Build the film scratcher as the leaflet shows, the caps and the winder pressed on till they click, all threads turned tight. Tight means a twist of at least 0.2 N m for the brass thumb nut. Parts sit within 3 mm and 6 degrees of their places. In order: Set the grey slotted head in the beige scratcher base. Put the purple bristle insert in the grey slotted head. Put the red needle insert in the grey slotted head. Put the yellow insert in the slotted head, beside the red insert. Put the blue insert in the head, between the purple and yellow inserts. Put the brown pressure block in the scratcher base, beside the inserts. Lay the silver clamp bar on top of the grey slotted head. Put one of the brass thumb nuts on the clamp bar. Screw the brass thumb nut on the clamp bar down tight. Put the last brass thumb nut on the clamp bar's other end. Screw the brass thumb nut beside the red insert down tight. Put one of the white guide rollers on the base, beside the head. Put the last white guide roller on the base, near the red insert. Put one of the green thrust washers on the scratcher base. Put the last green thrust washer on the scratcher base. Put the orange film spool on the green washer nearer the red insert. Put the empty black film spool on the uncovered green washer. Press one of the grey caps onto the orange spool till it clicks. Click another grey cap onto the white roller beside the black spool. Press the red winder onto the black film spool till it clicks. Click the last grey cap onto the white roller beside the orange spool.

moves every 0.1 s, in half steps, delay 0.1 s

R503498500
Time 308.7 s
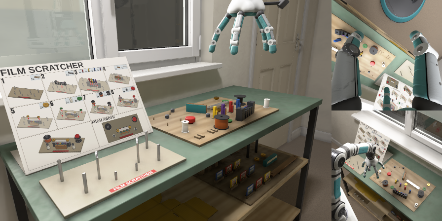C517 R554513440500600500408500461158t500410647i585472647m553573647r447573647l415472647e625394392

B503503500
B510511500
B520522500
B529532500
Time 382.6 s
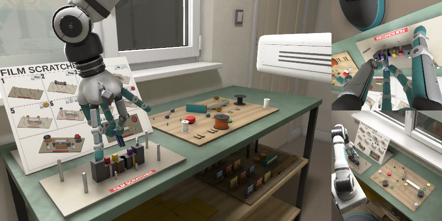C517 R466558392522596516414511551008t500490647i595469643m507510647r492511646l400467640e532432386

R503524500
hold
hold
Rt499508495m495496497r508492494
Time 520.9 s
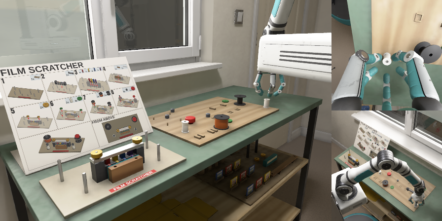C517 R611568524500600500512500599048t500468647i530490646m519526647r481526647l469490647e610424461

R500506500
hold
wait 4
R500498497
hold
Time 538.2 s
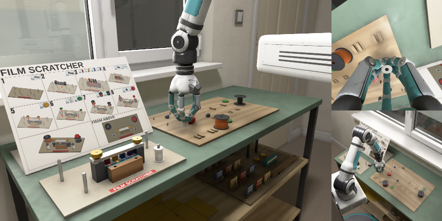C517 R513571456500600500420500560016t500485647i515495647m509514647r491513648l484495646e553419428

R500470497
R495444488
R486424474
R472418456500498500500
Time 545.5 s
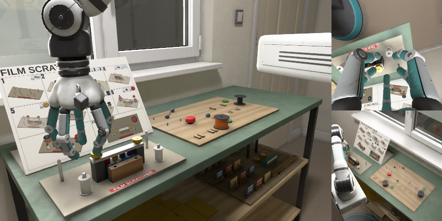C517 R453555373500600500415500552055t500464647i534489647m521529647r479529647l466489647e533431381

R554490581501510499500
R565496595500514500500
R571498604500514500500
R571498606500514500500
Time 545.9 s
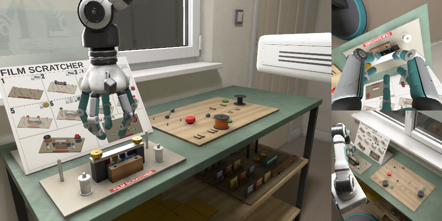C517 R465554391500600500420500560056t500464647i534489647m521529647r479529647l466489647e539422389

R571498606500514500500
R573498608501514499500
R573498608501514499500
R573498608500514500500
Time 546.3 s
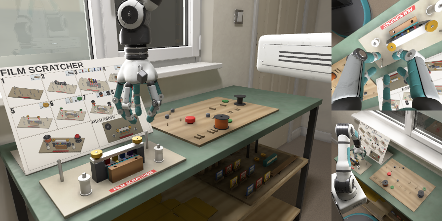C517 R481554415500600500426500568056t500464647i534489647m521529647r479529647l466489647e546415401

R572498605500514500500
R572498605501514499500
R571498606501514499500
R573498608503514500500
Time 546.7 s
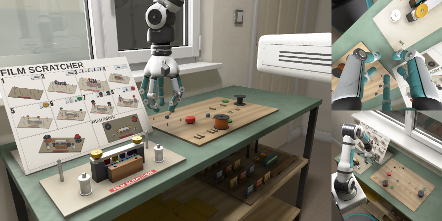C517 R496554438500600499434501575056t500464647i534489647m521529647r479529647l466489647e553411412

R574498606503514500500
R572498605501514499500
R571498606501514499500
R571498606501514499500
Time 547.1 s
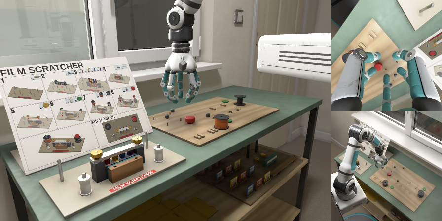C517 R511554462500600499442501582056t500464647i534489647m521529647r479529647l466489647e561410424

R572498605501514499500
R571498606501514501500
R573498608501514501500
R573498608501514499500
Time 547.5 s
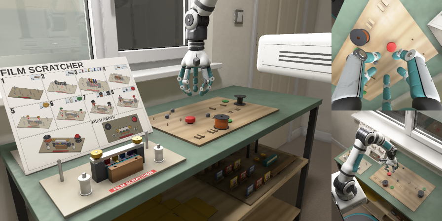C517 R527554485499600499451500587056t500464647i534489647m521529647r479529647l466489647e568412435

R572498605501514499500
R571498606503516500500
R571498606501516499500
R572498605501514499500
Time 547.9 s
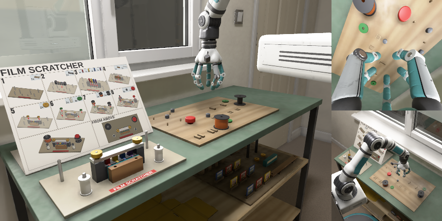C517 R542554509500600500462500592056t500464647i534489647m521529647r479529647l466489647e576416446

R572498605503514500500
R572500605503514500500
R572502605500514500500
R568508601500514500500
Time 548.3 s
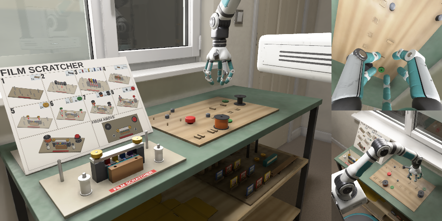C517 R558554532500600500471500596056t500464647i534489647m521529647r479529647l466489647e583424457

R559522587503512500500
R548540570503508500500
R532558548501506499500
R520570529
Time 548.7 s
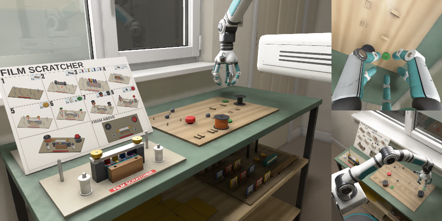C517 R570561550500600499479501598056t500464647i534489647m521529647r479529647l466489647e589438467

R509568511
R504558501
R501540499501502501500
R501524499
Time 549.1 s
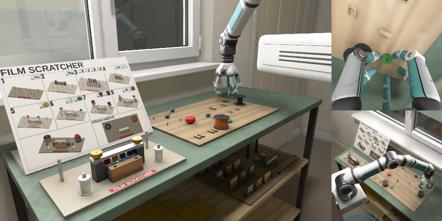C517 R571575553500600499480501598056t500464647i534489647m521529647r479529647l466489647e589450473

hold
R500502497
hold
hold
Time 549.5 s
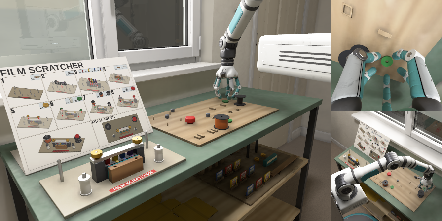C517 R571577553500600500481500598056t500464647i534489647m521529647r479529647l466489647e589452473

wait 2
R501502499t500504500i496502500m498497500r502497500l503501500
R501510499t500505500i495502500m497496500r503496500l505502500
R501516499t500505500i495502500m497496500r503496500
R501518499t500505500i495502500m497496500r503496500l505502500
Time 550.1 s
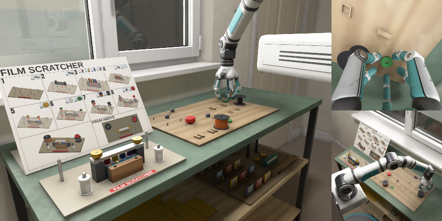C517 R571578553500600500481500598051t500467647i531490647m520527647r480527647l468489647e589453474

R501514499t500505500i495502500m497496500r503496500l505502500
R501510499t500505500i494502500m497496500r503496500l505502500
R501504499t500505500i494502500m497496500r503496500l505502500
Rt500505500i495502500m497496500r503496500l505501500
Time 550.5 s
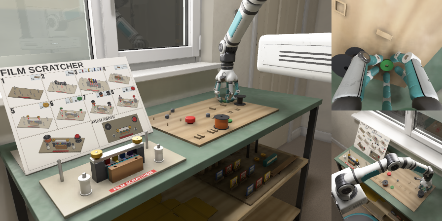C517 R571582553500600500481500598039t500473647i526492647m517522647r483522647l474492647e589456474

Rt500505500i494502500m497496500r503496500l505501500
Rt500505500i494502500m497496500r503496500l505501500
Rt500501500i499500500m497496500r501499500l501500500
Rt500502498i496501498m498498498r502497498l504501498
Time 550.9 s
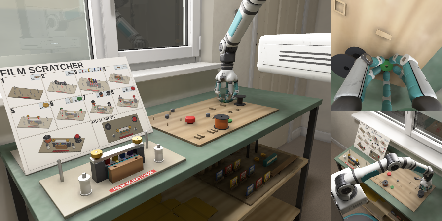C517 R571581553500600500481500598029t500478647i521493648m514518647r486519648l478493648e589456474

Rt500506497i492503496m495494496r505493496l508503496
Rt500507497i491503496m495494496r506493496l509503496
hold
Rt500505498i491503496
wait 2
R503500497
R503498497
R503490497
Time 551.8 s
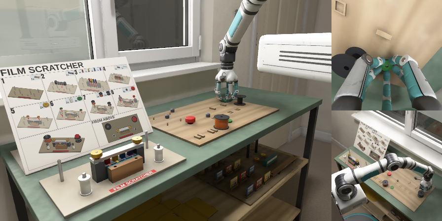C517 R571581553500600500481500598026t500480646i519494647m512517646r487518646l480494646e589456474

R501484496t500503499i493502496m496495497r504495497l507502497
R501476499t500503499i492503496m496494497r504494497l508503496
R501476499t500504498i490503495m495493496r505493496l509503495
R501484499t500505497i489504494m494492495r506492495l510504494
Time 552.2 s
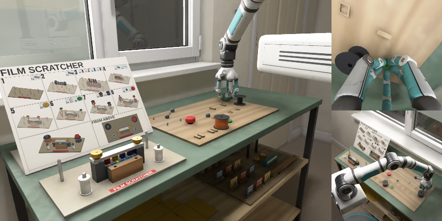C517 R571578553500600500481500598020t500483645i517494646m511515645r489515645l482494646e589453474

hold
Rt500502499
hold
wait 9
R501486499
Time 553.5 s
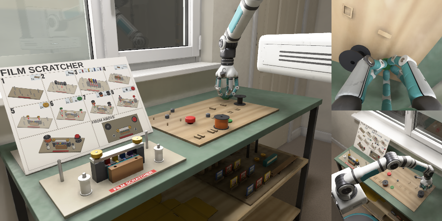C517 R571577553500600500481500598016t500488643i517493646m510514645r489514645l482492646e589452473

R501468499
R500442497
R497422492500498500500
R486414477
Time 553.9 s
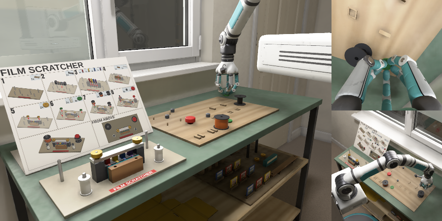C517 R571570553500600500481500598016t500488643i517493646m510514645r489514645l482492646e590447472

R474420460500496500500
R460442440500494500500
R448466424500492500500
R437484409499492499500
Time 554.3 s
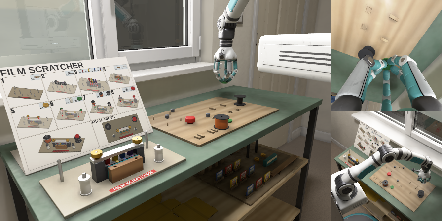C517 R565554544500600501478499598016t500488643i517493646m510514645r489514645l482492646e588432464

R432494399499492499500
R430498395499490501500
R430498395499490501500
R429498396500490500500
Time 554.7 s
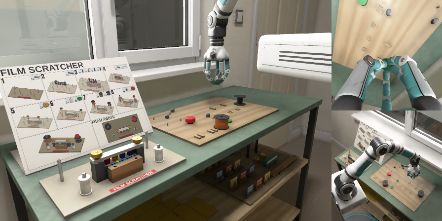C517 R551553524500600500471500596016t500488643i517493646m510514645r489514645l482492646e581421454

R431500398500490500500
R432498396499490501500
R432498396499490501500
R431498398499490501500
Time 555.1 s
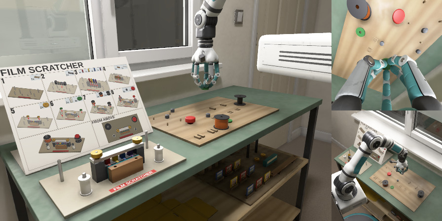C517 R535553501500600501464499593016t500488643i517493646m510514645r489514645l482492646e573415443

R429498396497490500500
R429498396499490501500
R432498396499490501500
R431498398499490501500
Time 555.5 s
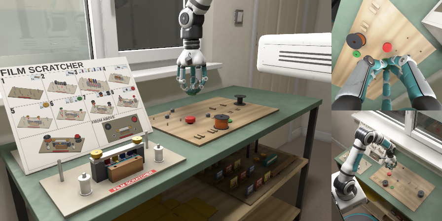C517 R519553478500600501457500591016t500488643i517493646m510514645r489514645l482492646e566412432

R431498398499490501500
R431498398499490501500
R431498398499490501500
R430498395499492501500
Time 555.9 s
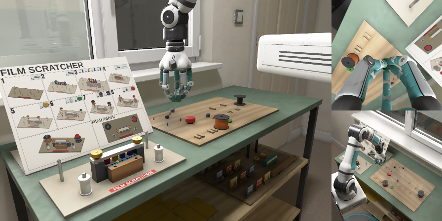C517 R503553456500600501451499587016t500488643i517493646m510514645r489514645l482492646e558411421

R431498398499492501500
R438500407500490500500
R447502421500492500500
R461516438499494501500
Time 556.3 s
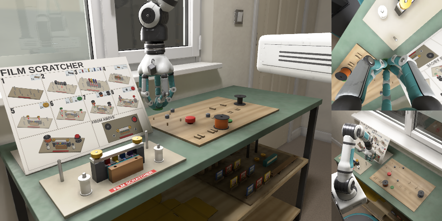C517 R488553434500600501445499583016t500488643i517493646m510514645r489514645l482492646e551413411

R472528456
R486540477499498501500
R495544490
R500538497
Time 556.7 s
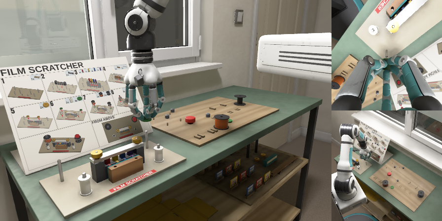C517 R481559424500600501442499582016t500488643i517493646m510514645r489514645l482492646e544418407

R501522499
R503508500
hold
hold
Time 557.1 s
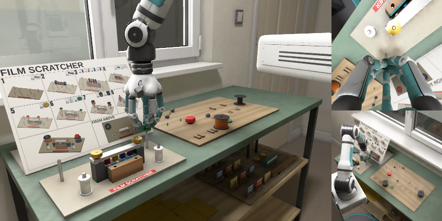C517 R481565424500600500442500582016t500488643i517493646m510514645r489514645l482492646e541421408

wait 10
R503500500
R503504500
R501506499
R501506499
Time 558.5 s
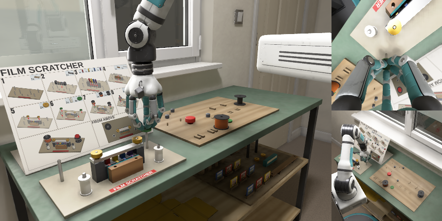C517 R481565424500600500442500582016t500488643i517493646m510514645r489514645l482492646e541422408

R503506497
R504506498
hold
hold
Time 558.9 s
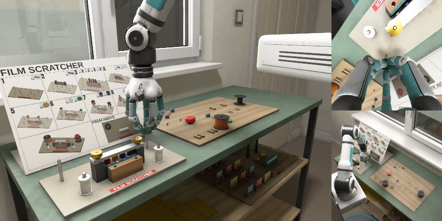C517 R481567424500600500442500582015t500488643i517493646m510513645r489514645l482492646e540423408

hold
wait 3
R501508499
R501522499
R503538500
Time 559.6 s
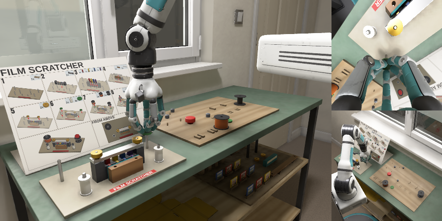C517 R481568424500600500442499582015t500488643i517493646m510513645r489514645l482492646e540423408

R503548500
R503542500
R501528499
R501518499
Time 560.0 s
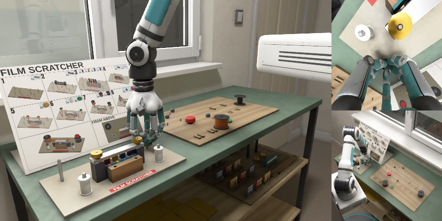C517 R481578424500600500442500582016t500488643i517493646m510513645r489514645l482492646e536430410

R503512500
hold
hold
hold
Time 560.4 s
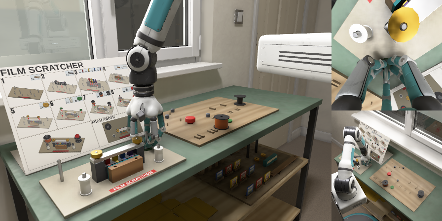C517 R481580424500600500442500582016t500488643i517493646m510514645r489514645l481492646e534432410

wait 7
R501498499i490505494m495494496
R501496499t500496501i495503496m498498497r503497497l506504496
Rt500489503i504500499m503505500r498504500l497501499
R503496500t500484504i510498501m507510502r494509502l491499501
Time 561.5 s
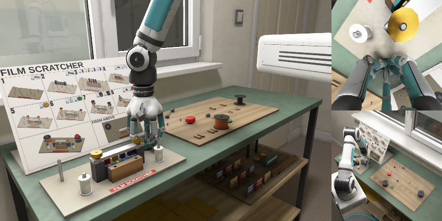C517 R481580424500600500442500582017t500485643i517493646m510514644r489514645l481492646e534432410

Ri511497501r494510502l490498501
Rt500493501
Rr498503501l497499501
hold
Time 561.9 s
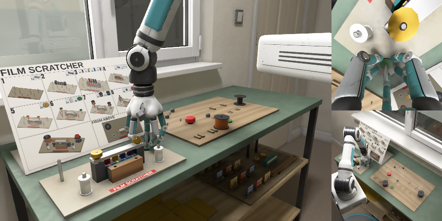C517 R481580424500600500442500582042t500471647i527491646m517523646r483524646l472491646e535431410

R501496499t500498500i501500500m501502500r499501500l499500500
R501484499t500495500i504499500m503504500r497504500l496499500
R503466500t500494500i506498500m504505500r496505500l494498500
R503438500r497504500
R504416498m502503500
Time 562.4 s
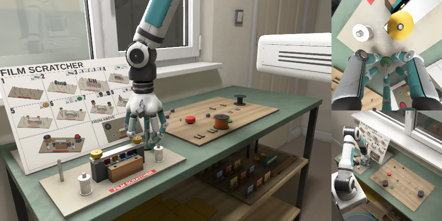C517 R481577424500600500442499582050t500466647i531490646m519526647r480527647l469490647e536429409

R507406501t500499500
R515414508500502500500
R531438522500506500500
R550464537499510499500
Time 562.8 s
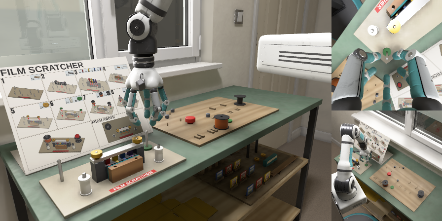C517 R482558425499600501443499582056t500464647i534489646m521529647r479529647l466489647e545417408

R574484553499514499500
R592494566500518500500
R603498574501520499500
R608498577501522499500
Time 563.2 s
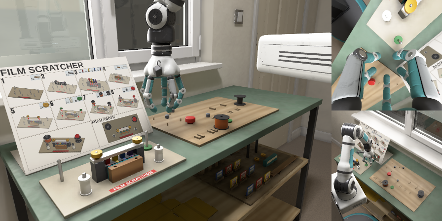C517 R497554436499600500451500587056t500464647i534489646m521529647r479529647l466489647e555410412

R608498578501522499500
R608498578500522500500
R611498577500520500500
R611498577501520499500
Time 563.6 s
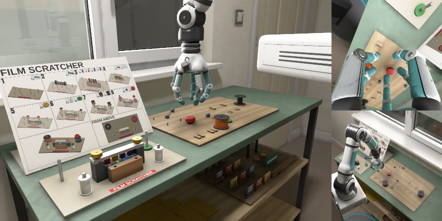C517 R520554453499600500466500594056t500464647i534489646m521529647r479529647l466489647e566405421

R608500578501522499500
R606506576501522499500
R596520567501518499500
R577536555501514499500
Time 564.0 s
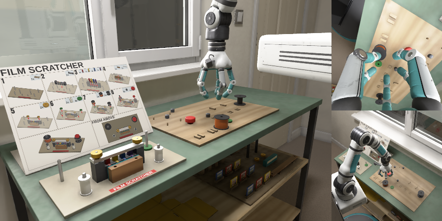C517 R543554470499600500482500598056t500464647i534489646m521529647r479529647l466489647e577404429

R555558541501510499500
R537572525501508499500
R519572512
R506562503
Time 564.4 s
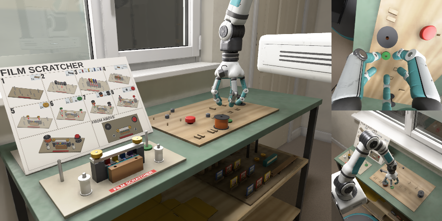C517 R556566479499600499490501600056t500464647i534489646m521529647r479529647l466489647e578411442

R501542499
R501524499
R501510499
hold
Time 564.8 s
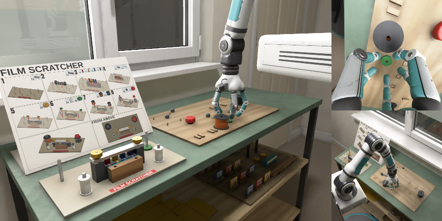C517 R556576480500600500491500600056t500464647i534489646m521529647r479529647l466489647e575418448

hold
hold
R503504500t500504500i497501500m498497500r502497500l504501500
R503512500t500505500i496502500m497496500r503496500l506502500
R503518500t500505500m497496500r503496500
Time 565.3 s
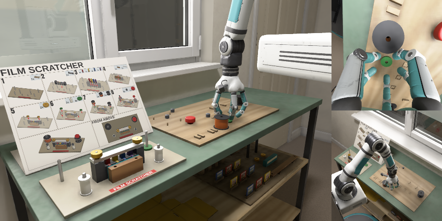C517 R556577480500600500491500600055t500465647i534489646m521529647r479528647l466489647e575419448

R503518500t500505500i496501500m497496500r503496500l506502500
R504516498t500505500i496501500m497496500r503496500l506502500
R501510499t500505500i496501501m497496500r503496500l506502500
Rt500505500i496501500m497496500r503495500l506502499
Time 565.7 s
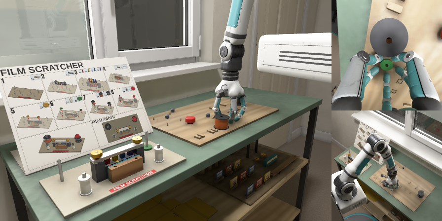C517 R557581480500600500491500600042t500472647i529490646m517524647r483524647l474491647e573422451

R501502499t500505500i495502500m497496500r503496500l506502500
Rt500505500i495502500m497496500r504495500l505502500
Rt500505500i495502500m497496500r504496500l505502500
Rt500501500i495502500m500499500r504495500l501500500
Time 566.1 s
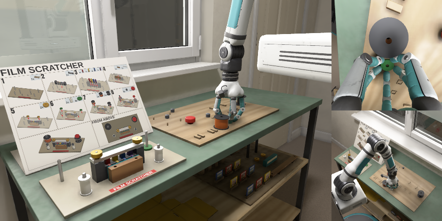C517 R556582480500600500491500600031t500478647i524492647m514520647r486519647l480494647e573422451

Rt500503498i497501498m497497498r502497498l504501498
Rt500506497i492502496m495493496r505494496l508503496
Rm494492496l509503496
Rm495493496r505494496
hold
